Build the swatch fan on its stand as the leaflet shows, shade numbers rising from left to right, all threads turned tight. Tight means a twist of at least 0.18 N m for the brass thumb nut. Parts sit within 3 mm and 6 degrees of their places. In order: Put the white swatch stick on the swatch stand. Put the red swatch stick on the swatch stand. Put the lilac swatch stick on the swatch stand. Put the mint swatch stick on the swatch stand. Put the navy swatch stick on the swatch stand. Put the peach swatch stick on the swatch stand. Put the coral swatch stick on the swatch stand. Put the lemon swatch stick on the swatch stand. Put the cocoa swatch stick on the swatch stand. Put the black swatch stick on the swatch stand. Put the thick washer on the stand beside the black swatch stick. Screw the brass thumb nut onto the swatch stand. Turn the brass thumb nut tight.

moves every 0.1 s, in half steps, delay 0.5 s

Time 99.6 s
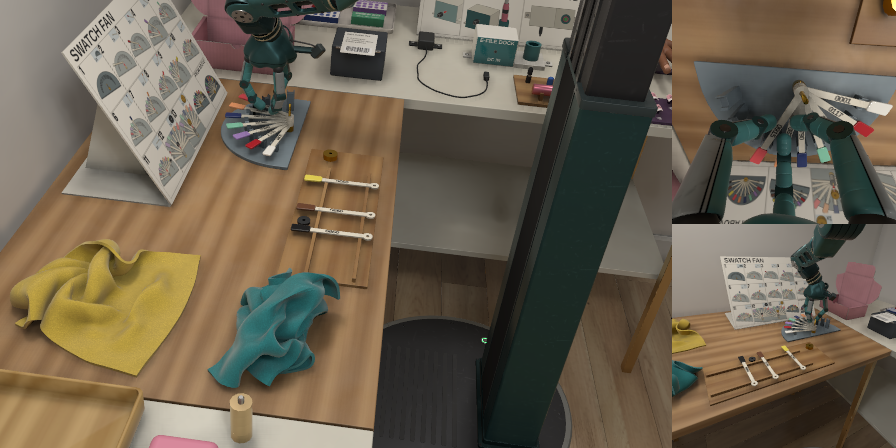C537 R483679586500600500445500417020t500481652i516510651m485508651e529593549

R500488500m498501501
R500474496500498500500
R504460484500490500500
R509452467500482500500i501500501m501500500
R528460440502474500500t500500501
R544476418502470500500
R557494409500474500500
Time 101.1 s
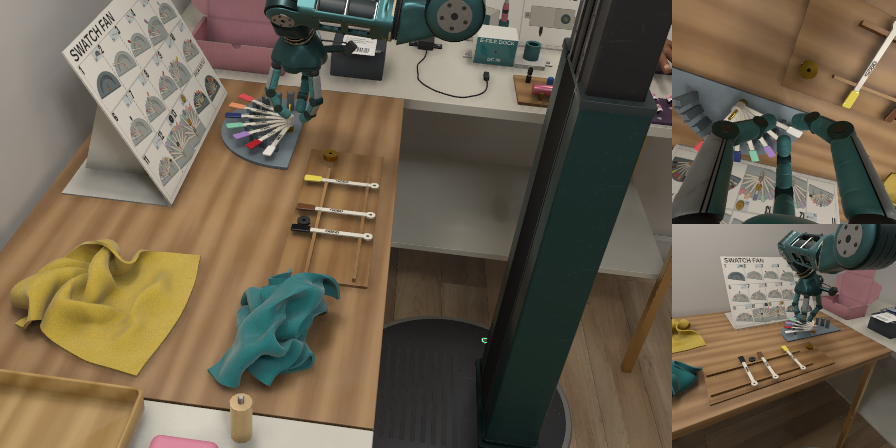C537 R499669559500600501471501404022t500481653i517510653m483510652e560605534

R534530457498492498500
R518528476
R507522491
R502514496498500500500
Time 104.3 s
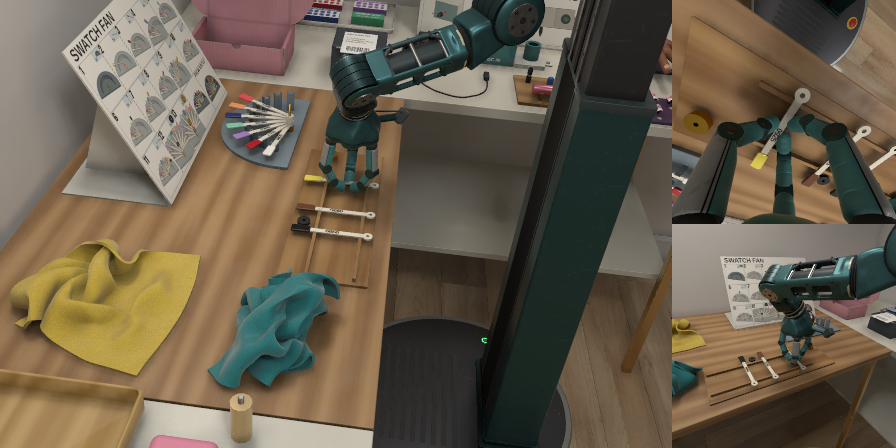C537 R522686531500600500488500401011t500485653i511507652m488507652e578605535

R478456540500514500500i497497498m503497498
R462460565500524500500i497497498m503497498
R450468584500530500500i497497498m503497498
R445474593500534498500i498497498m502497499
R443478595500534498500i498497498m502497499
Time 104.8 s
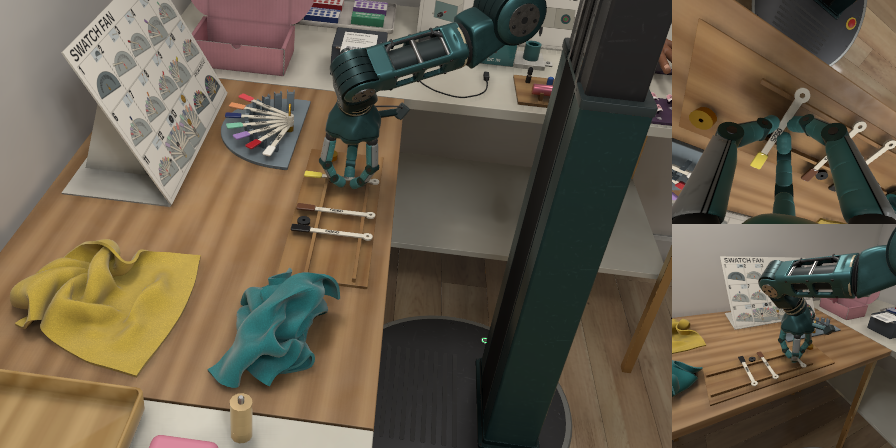C537 R522682532500600500488500401011t500485653i511507652m488507652e579605535

R443480595502534500500i498497499m502497499
R445480595502534500500i498497499m502496499
R445478595502534500500i498496499m502496499
R445480593502534500500i498496498m502496498
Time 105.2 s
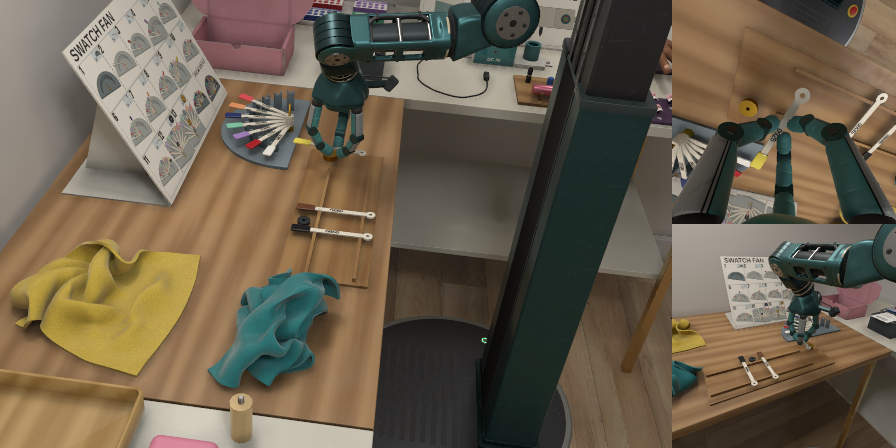C537 R515675544500600499472499404011t500485653i511506652m488507651e575605533

R447488591502532498500t500507497i498496498m502496498
R449498587502530500500i498496498m502496498
R463510571502526500500i498496499m502496499
R479520552502522500500i498496499m502496499
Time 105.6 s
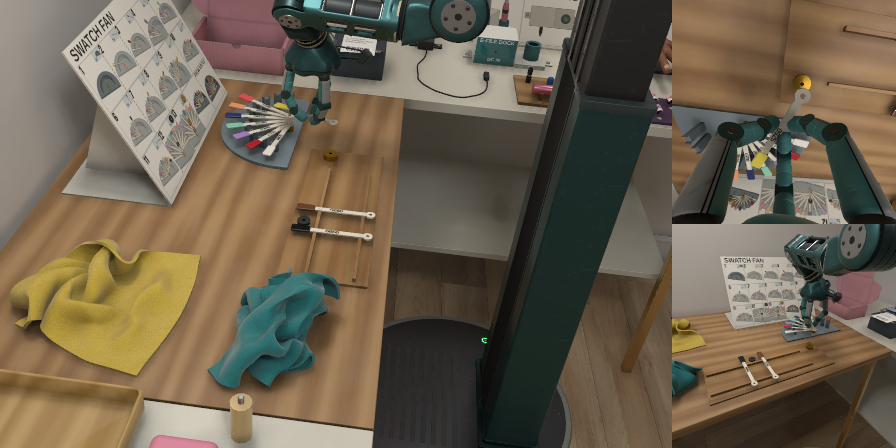C537 R502670565500600499449499414011t500485653i512507652m488507652e557604535

R491522531502516500500i498496499m502496499
R497516512502510500500i498496498m502496498
R498508502502506500500i498496498m502496498
Ri498496498m502496498
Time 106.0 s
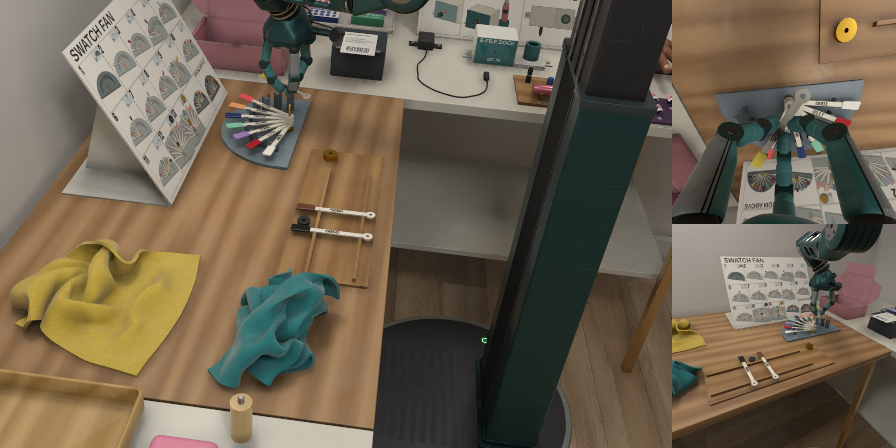C537 R491668585500600499429499429011t500485653i511507652m488507652e538598547

Ri499496499m501496499
Ri499496499m501496499
Ri499496499m501496499
Ri498496499m502496499
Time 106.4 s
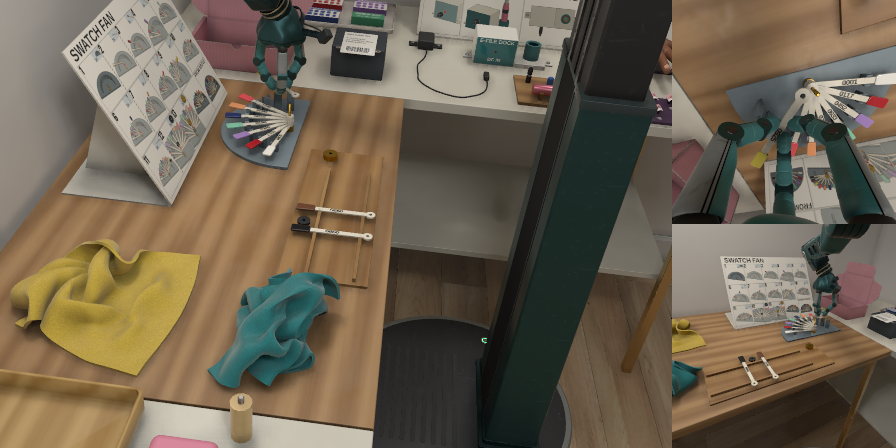C537 R488672593500600500420500439011t500485653i512507652m488507652e529591554

Ri498496499m502496499
Ri498496498m502496498
Ri498496498m502496498
Ri498496498m502496498
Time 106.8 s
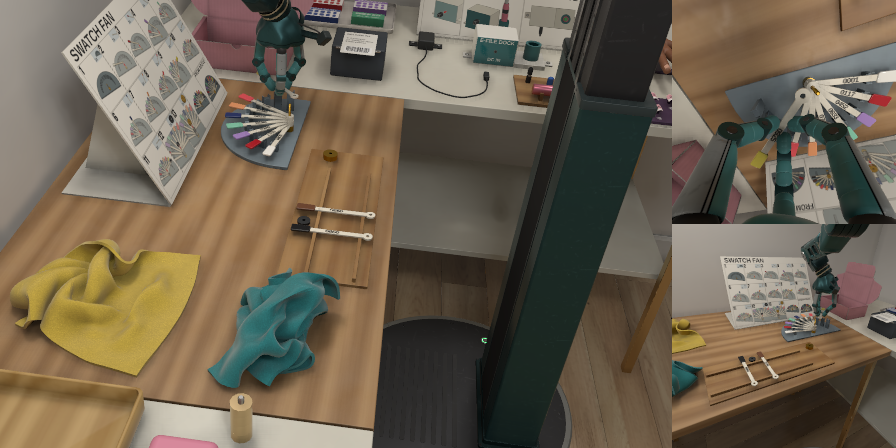C537 R488672593500600500420500440011t500485653i512507652m488507652e529591554

R500500498i498496499m501496499
R495502487i498496499m501496499
R490502479i498496499m501496499
R490502481i498496498m502496498
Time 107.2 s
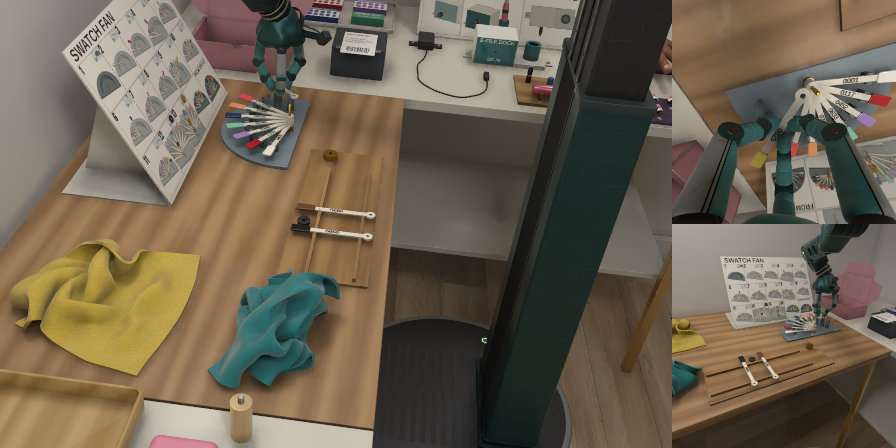C537 R488672593500600500420500440011t500485653i512507652m488507652e529591554

R493504487i498496498m502496498
R497504494i498496498m502496498
R498504498i498496499m501496499
R500504500i498496499m501496499
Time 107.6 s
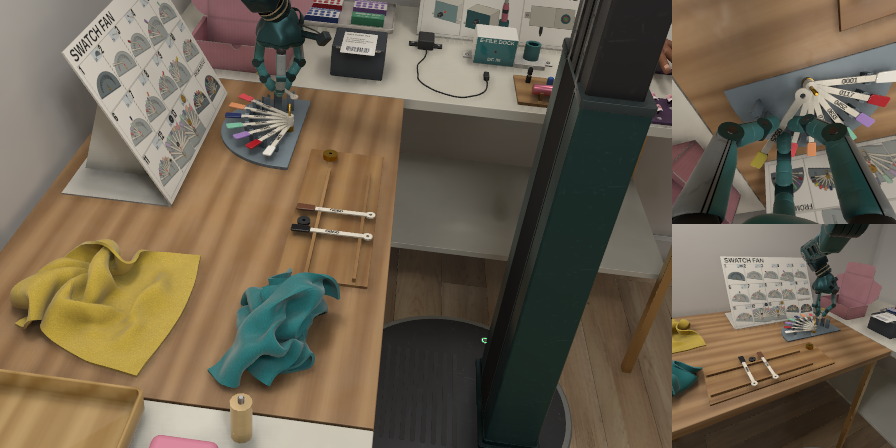C537 R487672592500600500420500440011t500485653i512507652m488507652e528591553

R500506502i498496499m501496499
R500508502i498496498m502496499
R500508500i498496498m502496499
Ri498496498m502496498
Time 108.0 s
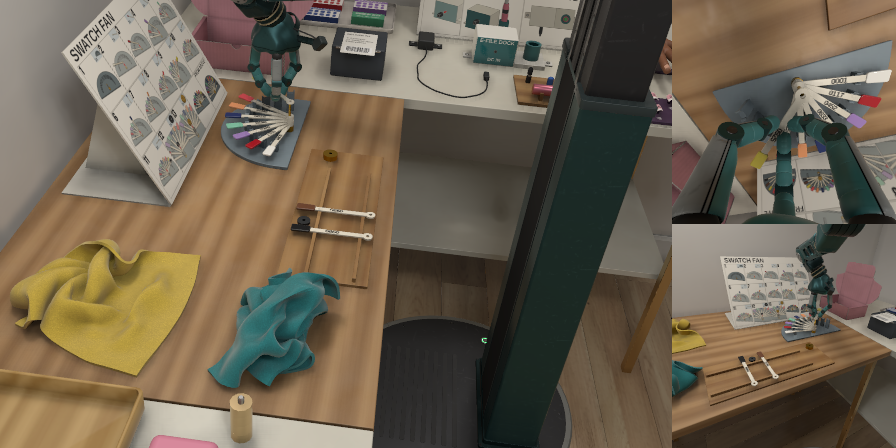C537 R486673589500600500420500440011t500485653i512507652m488507652e527591552

Ri499496499m502496498
Ri499496499m502496499
Ri498496499m501496499
Ri498496499m501496499
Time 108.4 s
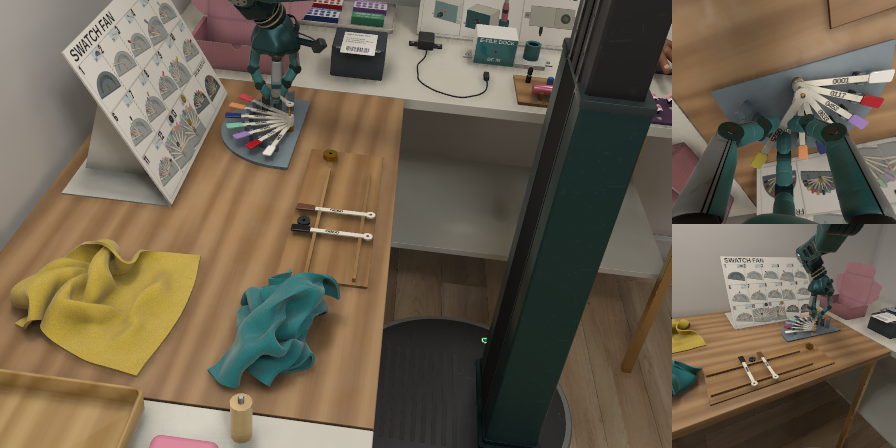C537 R486675589500600500420500440011t500485653i512507652m488507652e526590553

Ri498496498m502496498
Ri498496498m502496498
Ri498496498m501496498
R500502500i498496499m501496499
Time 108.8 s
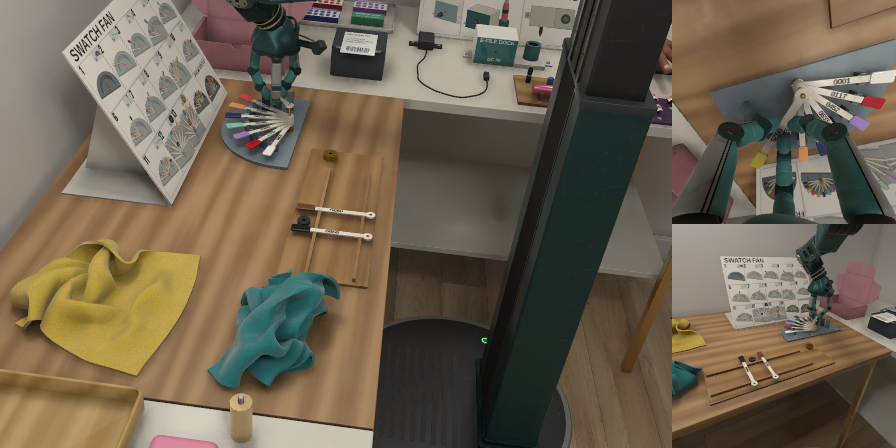C537 R486675589500600500420500440011t500485653i512507652m488507652e526590553

R500510500500498500500i498496499m501496499
R498518500i498496499m501496499
R498514500i498496498m502496499
R498506500i498496498m502496499
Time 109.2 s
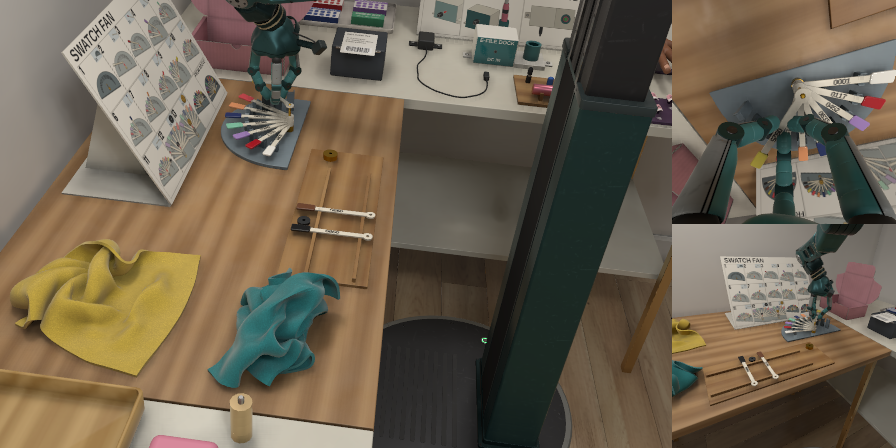C537 R486675589500600500420500440011t500485653i512507652m488507652e526590553

Ri498496498m502496499
Ri499496499m501496499
Ri499496499m501496499
Ri499496499m501496499
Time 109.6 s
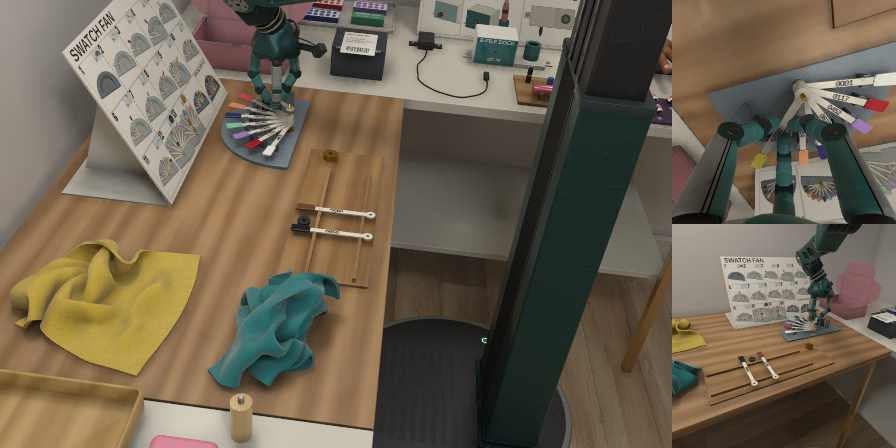C537 R486677589500600500421500439011t500485653i512507652m488507652e525589553

Rt500505498i499497499m501497499
Rt500502500i500499500m500499500
Rt500499500i501500500m499500500
Ri501501500m499501500
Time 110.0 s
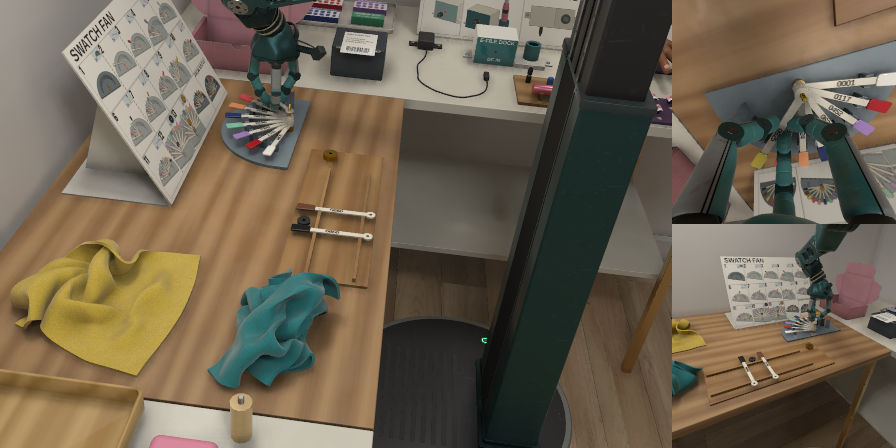C537 R486678589500600500421500439011t500485653i512507652m488507652e524589554

Rt500499499i502501500m498501500
R500502500t500498499i503502500m497502500
Rt500496499i505503500m495503500
Rt500497500m495503501
Ri505503501m495503501
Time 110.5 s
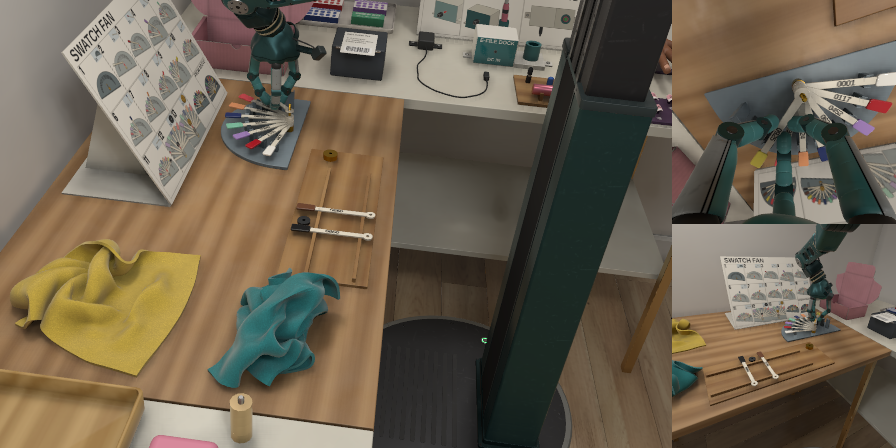C537 R486678589500600500421500439013t500483654i512507652m488507652e524589554

hold
hold
Ri502501501m497502501
hold
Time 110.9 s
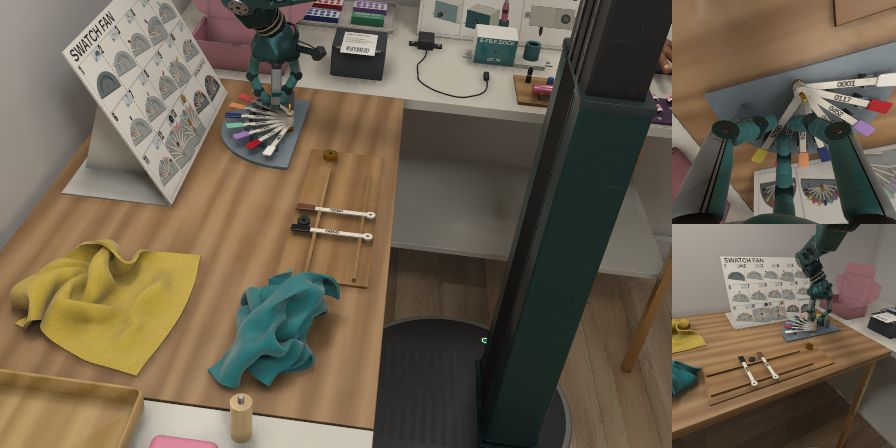C537 R486678589500600500421500439020t500480653i515509651m485509651e524589554

hold
R500486500m499501501
R503470494500498500500i501500501
R508458477500494500500i499500500m501499500
R516454455500488500500t500501500m502499500
R529462426500478500500
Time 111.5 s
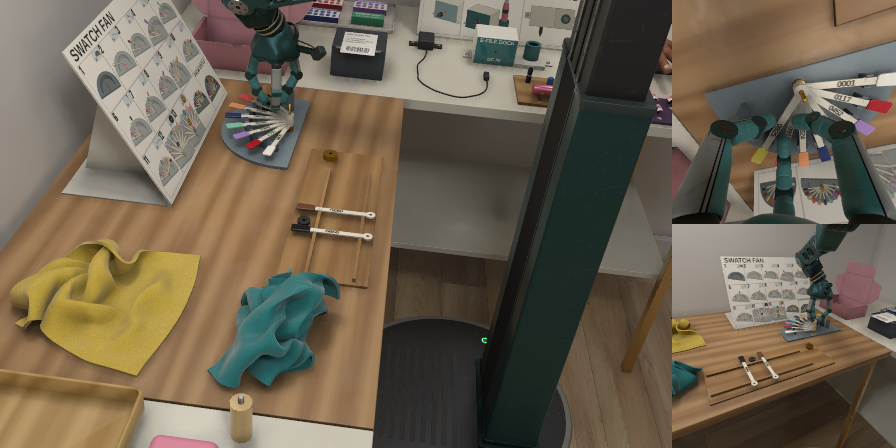C537 R486678589500600500421500439024t500479653i517510652m482510652e524589554

R540476403500470500500
R545492392500466500500
R547502392498466500500
R547510392498466500500
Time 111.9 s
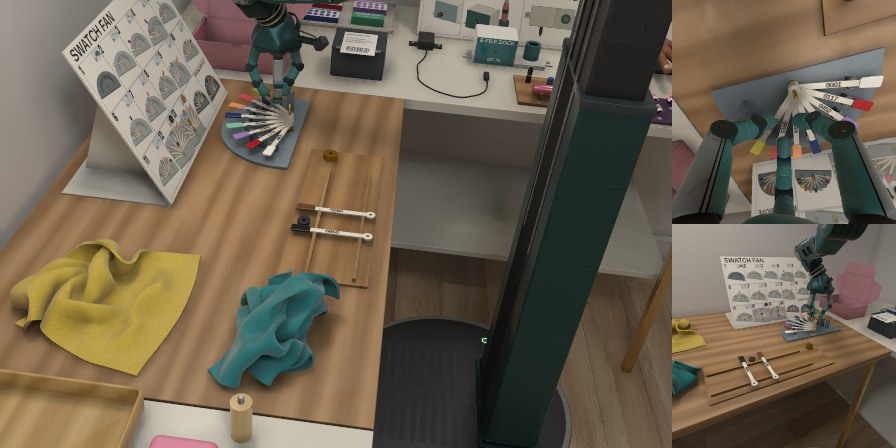C537 R487671586500600500423500437025t500479653i518510653m482511652e530593550

R546514394498466500500
R546516396498466500500
R546516396496466500500
R546518394496468500500
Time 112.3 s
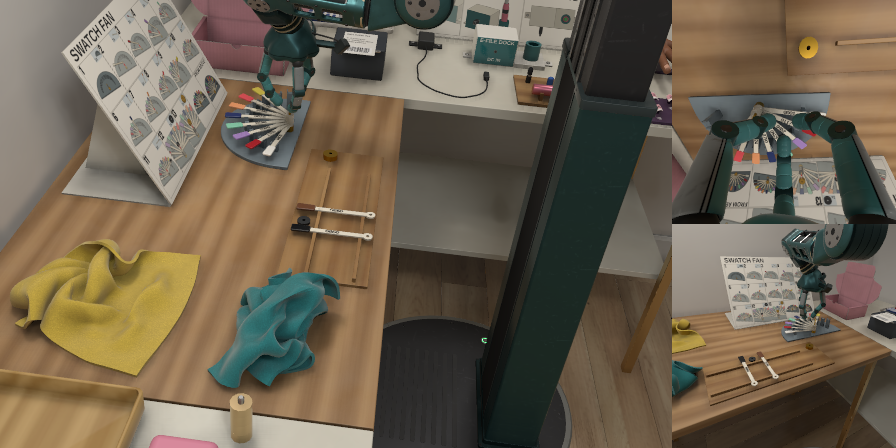C537 R495667565500600501439500421023t500480653i518510652m483510653e546602538

R546520394498468502500
R544522398498470502500
R541522406498474500500
R536526421498484498500
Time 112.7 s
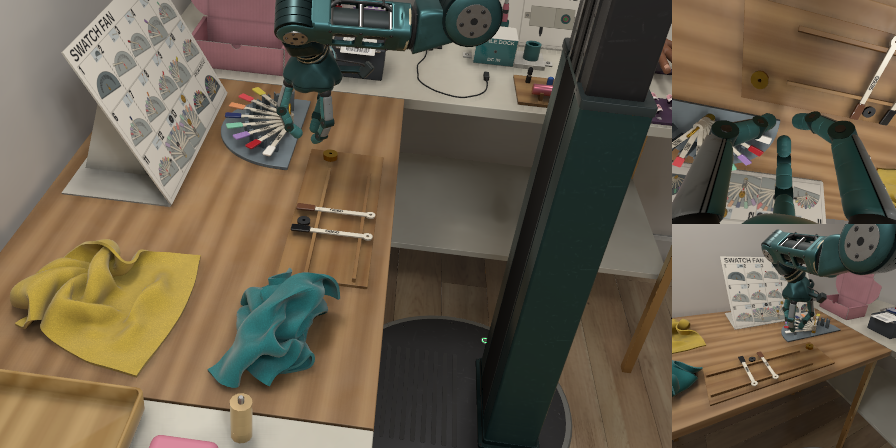C537 R506670539500600500463500407023t500480653i518510652m483510653e565605532

R524528442498492498500
R513528465
R505522486
R500512496
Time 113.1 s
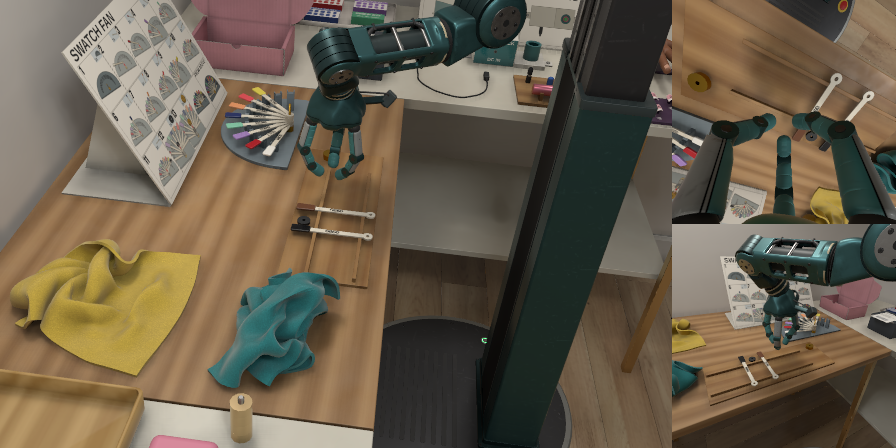C537 R515674520499600500483500402023t500480653i518510652m483510653e570605532

hold
R500500500500500500500
hold
hold
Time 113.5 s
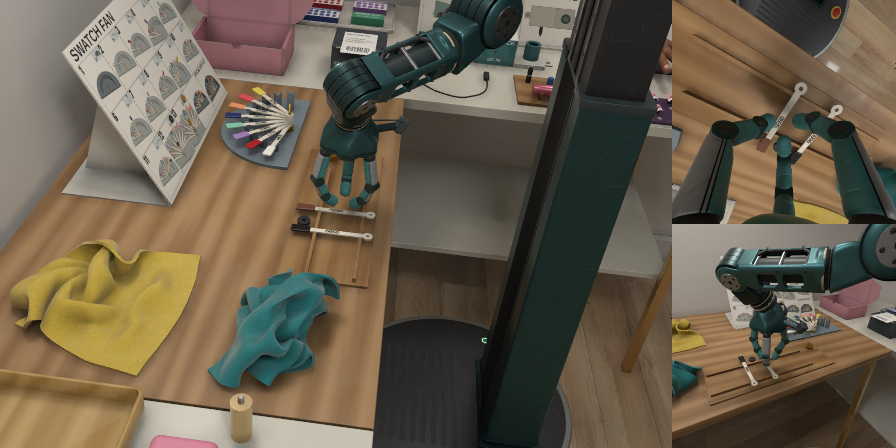C537 R520680509500600500488500401023t500480653i518510652m483510653e569605531

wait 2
R500514500
R500528500
R500528500
R500522500
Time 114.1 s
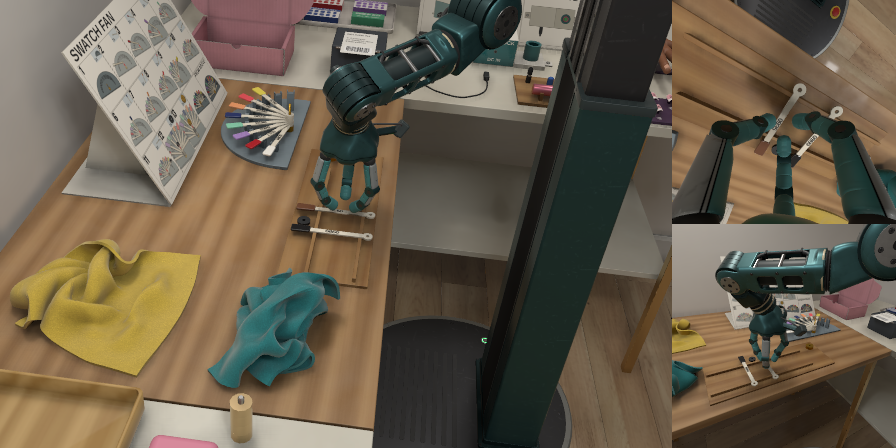C537 R520680509500600500488500401023t500480653i518510652m483510653e568605531

R500512500
R500504500
hold
Rt500500499
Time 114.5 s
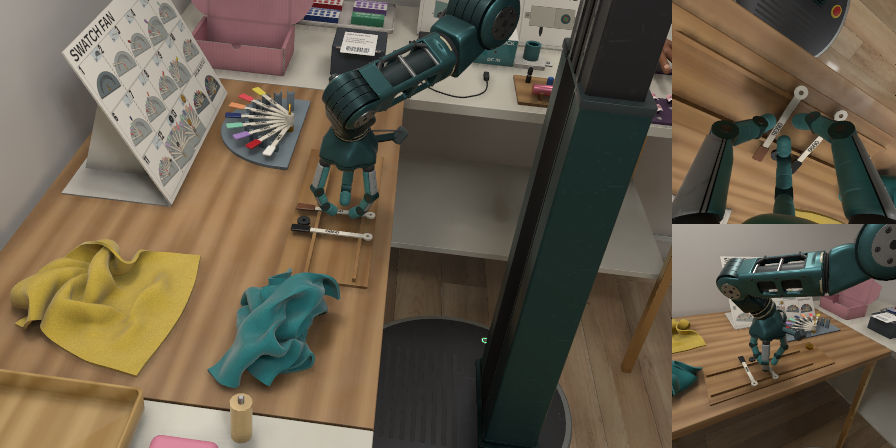C537 R520685509500600500488500401023t500480653i518510652m483510653e567605530

Rt500504499i498499500m503499500
Rt500506500i496497500m504497500
Rt500504500m505497500
Rt500503500i496497500
Rt500502498i496498498m504498498
Rt500504498i496497497m505497497
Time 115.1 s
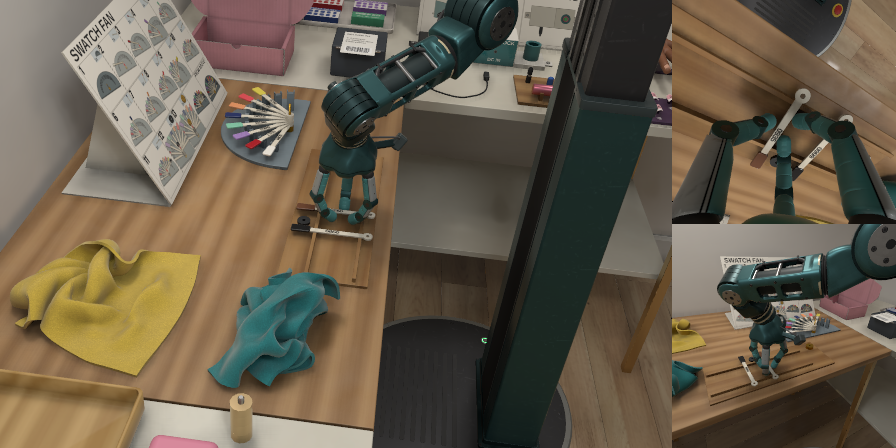C537 R520686509500600500488500401023t500480653i518510652m483510653e567605529

Rt500506498i495497497m506497497
Ri497498499m504497498
hold
Rm503498499
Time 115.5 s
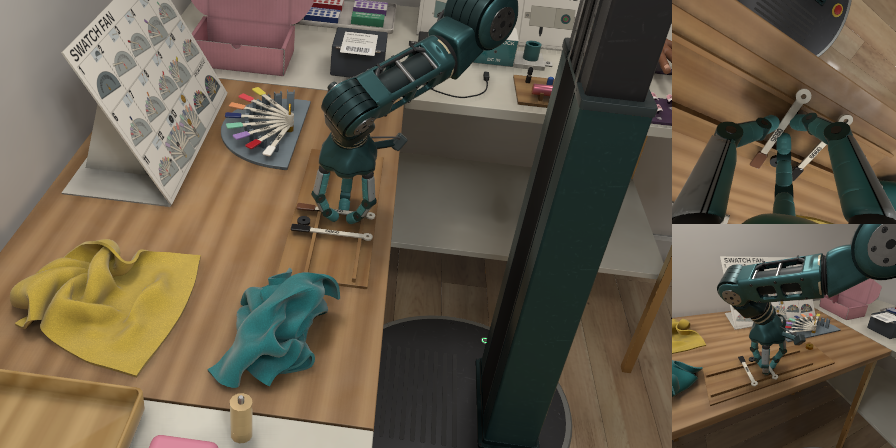C537 R520686509500600500488500401015t500484653i514508653m487508653e567605529

hold
R500498500
R500484500i498497498m503497498
R500468504500502500500i498497498m503497498
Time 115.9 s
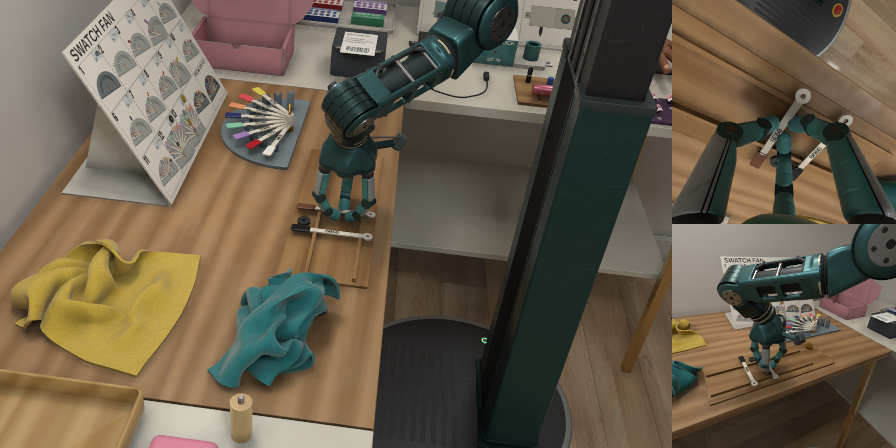C537 R520686509500600500488500401011t500485653i512507652m489507652e567605530

R494458525500506500500i498497499m503497498
R489454551500512500500t500506497i499497499m502497498
R482458583500522500500i499497499m502496498
R476466606500532500500i498497499m502496499
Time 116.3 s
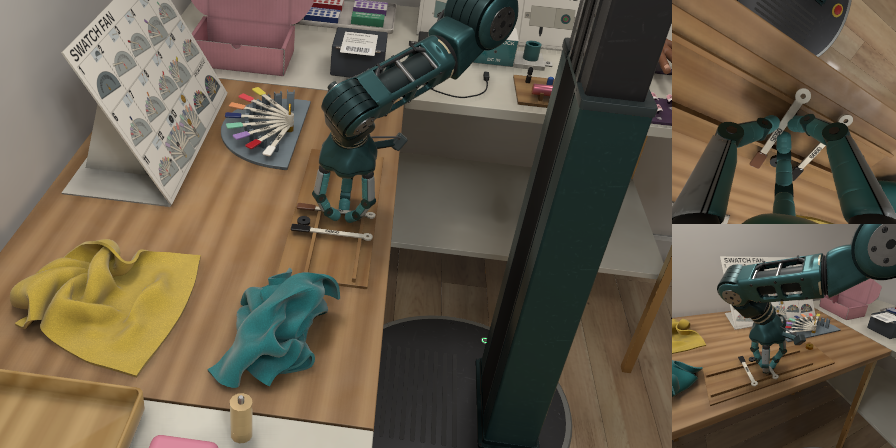C537 R520686509500600500488500401011t500485653i512507652m489507652e567605530

R473472616500538500500i498497499m502496499
R472478618502538500500i499497499m502496499
R472482618502540500500i499497499m502496498
R472484618502540500500i499497499m502496498
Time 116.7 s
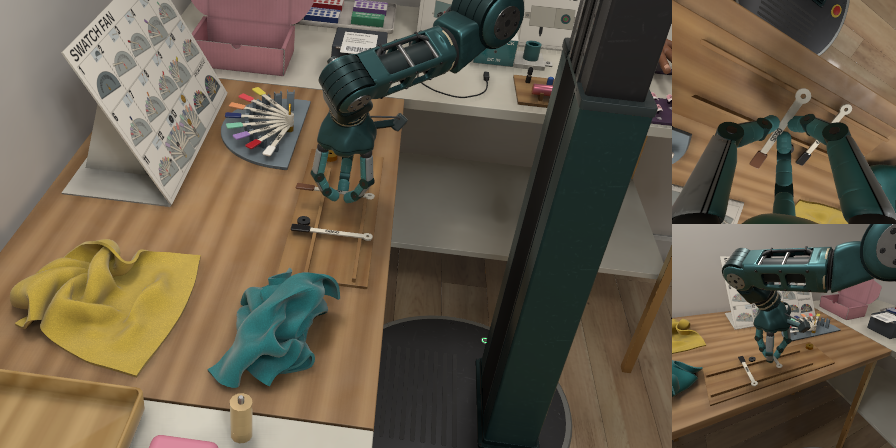C537 R518678515499600499483499401011t500485653i512507652m489507652e570605532

R474486618504540500500i499496499m502496498
R472488618504542498500i499496499m501496499
R471492616502542498500i499496499m501496499
R467496613502542500500i499496499m501496499
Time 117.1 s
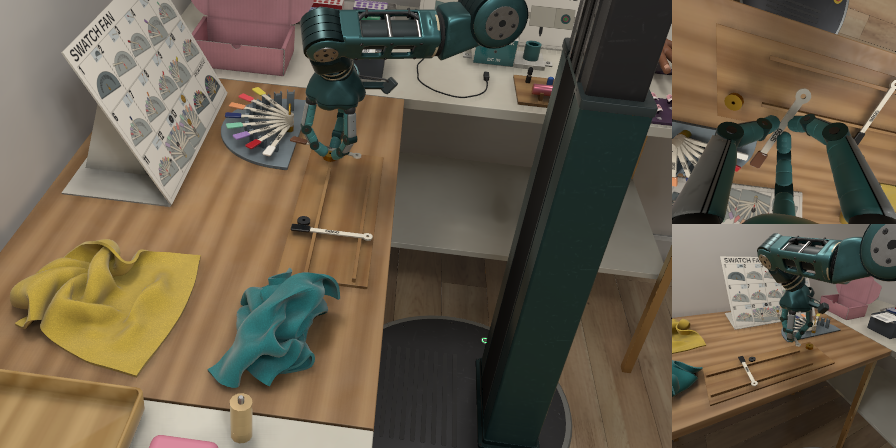C537 R513671539500600498459498409011t500485653i512507652m488507652e571605532

R462504605502542500500i499496499m502496499
R455512592502542498500i499496499m502496499
R453516570502538498500i499496499m502496498
R455516546502530500500i499496499m502496498
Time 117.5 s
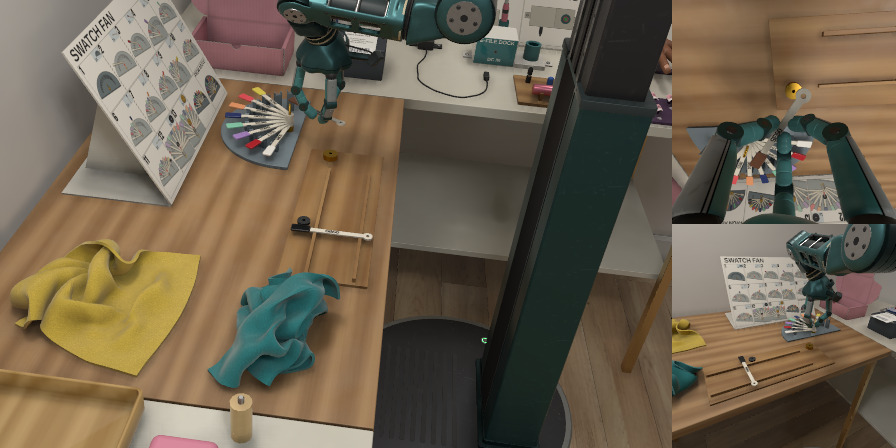C537 R508668564499600499433499426011t500485653i512507652m489507652e560605535

R467512527502520500500i499496499m502496498
R481508514502514500500i499496499m501496499
R491504505i499496499m501496499
Ri499496499m501496499
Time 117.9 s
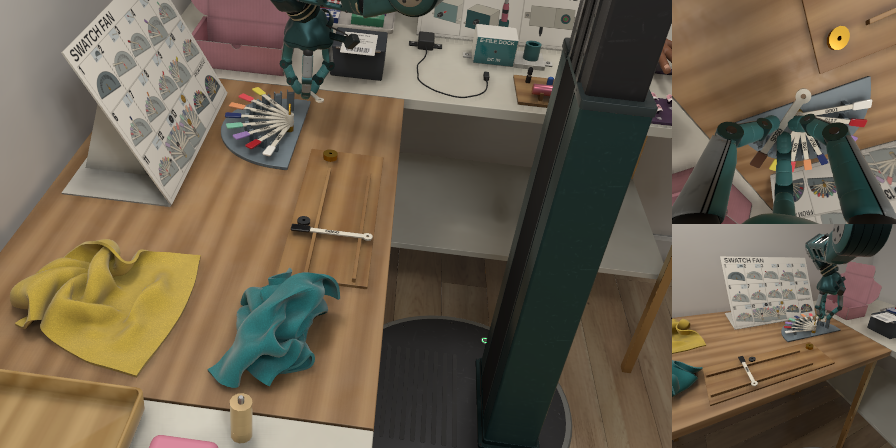C537 R500669587500600499413499451012t500485653i512507652m488507652e541599548

Rt500506497i499496498m502496498
Ri499496498m502496498
Ri499496499m502496498
Ri499496499m501496498
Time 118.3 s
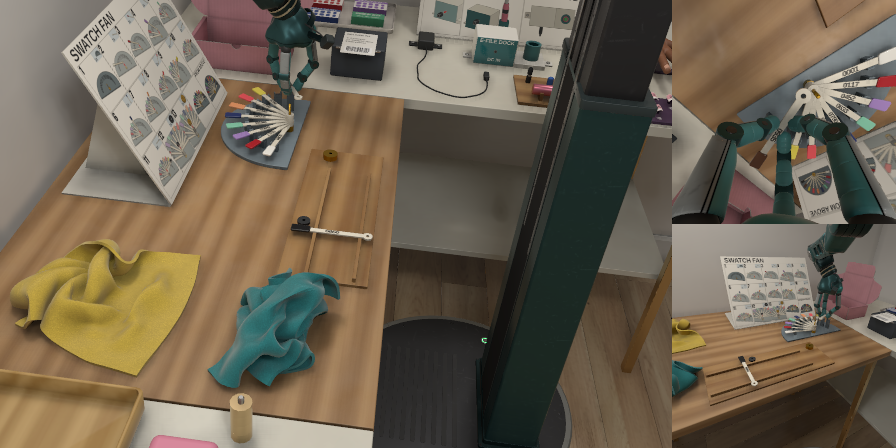C537 R492672594500600500406500467012t500485653i512507652m488507652e528590557

Ri499496499m501496499
Ri499496499m501496499
Ri499496499m502496499
Ri499496499m502496499
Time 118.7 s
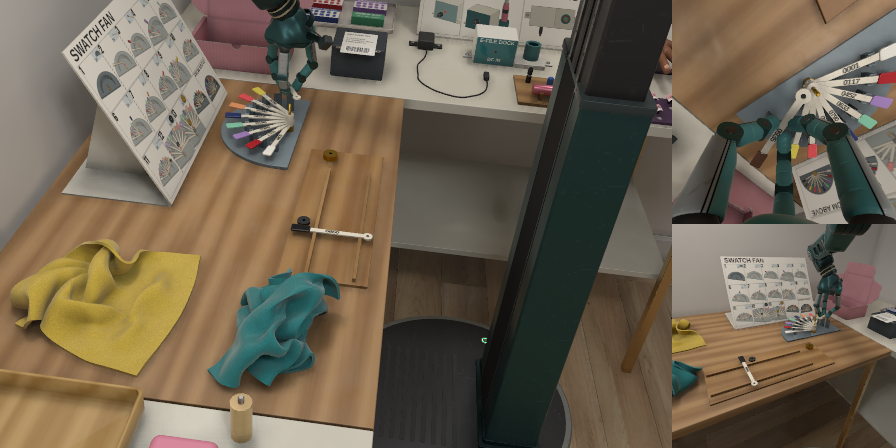C537 R492672594500600500406500467011t500485652i512507651m489507652e528590557

R498500498i499496499m502496499
R491500491i499496499m502496498
R483500484500498500500i499496499m502496498
R485502485i499496499m502496498
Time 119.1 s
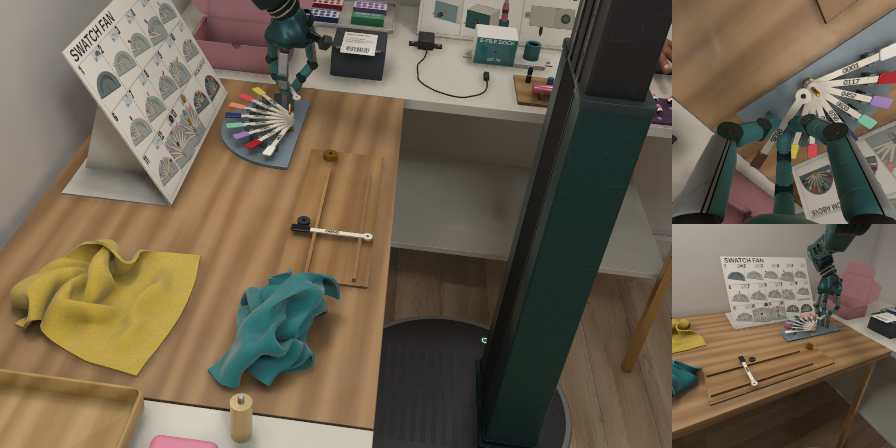C537 R492672594500600500406500467012t500485652i512507652m488507652e528590557

R491504489i499496499m501496499
R494504495i499496499m501496499
R498504500i499496499m501496499
R500506500i499496499m502496499
